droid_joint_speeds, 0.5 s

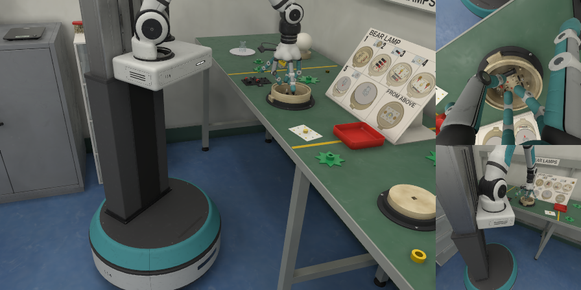R joints -42 24 112 0 42 -16, 422 332 881, 1 0 -100, 51 86 1, 23, tips 0 -19 147, 111 -36 131, 11 15 146, -12 16 147, -110 -36 132. Torso joints 631. Base. Camera 971 -932 1387, -48 71 -51, 82 57 2

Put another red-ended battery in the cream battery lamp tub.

[-0.28, -0.37, 0.51, -0.01, -0.58, -1.42, 0.85, 0.000, 0.000, 0.000, 0.002, -0.001, -0.003, 0.000, 0.000, 0.000, 0.000, 0.000, 0.000, 0.002, 0.001, 0.001, 0.000, 0.000, 0.000, 0.000]
